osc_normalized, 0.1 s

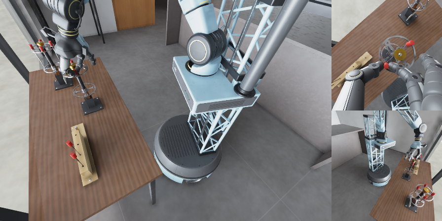R 649 -38 1021, 28 -18 -94, -46 -89 3, 9, tips 0 -18 175, 30 95 176, 0 14 178, -30 95 176. Base. Camera 396 605 1422, -18 -64 -75, -98 21 5

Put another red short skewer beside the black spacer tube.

[0.000, 0.000, 0.000, 0.000, 0.000, 0.000, 1.00, 0.000, 0.000, 0.000, 0.000, 0.000, 0.000, 0.000, 0.000, 0.000, 0.000, 0.000, 0.000, 0.000, 0.000, 0.000]
